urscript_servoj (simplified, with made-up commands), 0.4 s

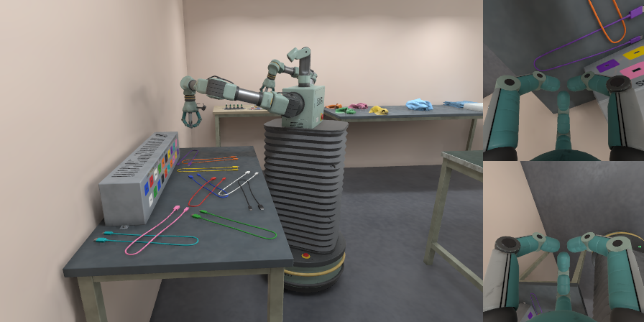R joints 148 71 -120 119 -121 116 24, 420 -414 267, 35 -12 -93, -87 32 -37, 13, tips 0 -14 133, 12 7 133, -12 7 133. L joints 109 38 -106 74 -110 110 118, 585 289 163, 0 0 -100, -50 87 0, 12, tips 0 14 133, 12 -7 132, -12 -7 132. Torso joints 273. Base. Camera -408 1677 487, 42 -86 -30, -90 -44 -2
right: servoj([2.5844, 1.2466, -2.0974, 2.0784, -2.1196, 2.0253, 0.4271])
right: rq_move(232)
right: set_thumb([0.000, -0.014, 0.133])
right: set_index([0.012, 0.007, 0.133])
right: set_middle([-0.012, 0.007, 0.133])
left: servoj([1.9083, 0.6699, -1.8511, 1.2868, -1.9236, 1.9220, 2.0564])
left: rq_move(233)
left: set_thumb([0.000, 0.014, 0.133])
left: set_index([0.012, -0.007, 0.132])
left: set_middle([-0.012, -0.007, 0.132])
set_torso([0.273])
set_base([0.000, 0.000, 0.0000])

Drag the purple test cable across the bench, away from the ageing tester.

right: servoj([2.5838, 1.2348, -2.0926, 2.0855, -2.1165, 2.0277, 0.4411])
right: rq_move(231)
right: set_thumb([0.000, -0.015, 0.133])
right: set_index([0.012, 0.007, 0.132])
right: set_middle([-0.012, 0.007, 0.132])
left: servoj([1.9065, 0.6798, -1.8501, 1.2875, -1.9222, 1.9178, 2.0506])
left: rq_move(232)
left: set_index([0.013, -0.007, 0.133])
left: set_middle([-0.013, -0.007, 0.133])
set_base([0.019, -0.057, -0.0925])
